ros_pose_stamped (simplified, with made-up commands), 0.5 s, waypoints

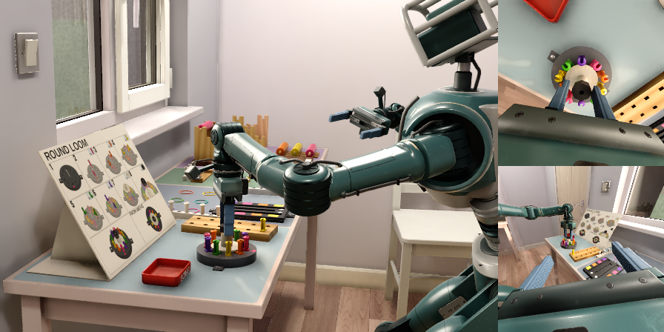R 327 -253 989, 51 86 -7, 83 -47 28, 110. L 509 235 814, 0 0 -100, 51 -86 0, 42. Base. Camera 20 1576 1259, 30 -93 -21, -95 -32 2
right_pose: {position: {x: 0.3267, y: -0.2531, z: 0.9891}, orientation: {x: -0.578, y: -0.448, z: -0.635, w: 0.249}}
right_gripper: {position: 0.1100}
left_pose: {position: {x: 0.5088, y: 0.2351, z: 0.8136}, orientation: {x: 0.965, y: 0.263, z: 0.000, w: 0.000}}
left_gripper: {position: 0.0419}
base: {forward: 0.0000, left: 0.0000, turn_left: 0.000}

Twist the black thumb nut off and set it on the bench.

right_pose: {position: {x: 0.3267, y: -0.2530, z: 0.9891}, orientation: {x: -0.578, y: -0.448, z: -0.635, w: 0.249}}
left_pose: {position: {x: 0.5088, y: 0.2349, z: 0.8139}, orientation: {x: 0.957, y: -0.290, z: 0.000, w: 0.000}}
base: {forward: -0.0004, left: 0.0001, turn_left: 0.000}
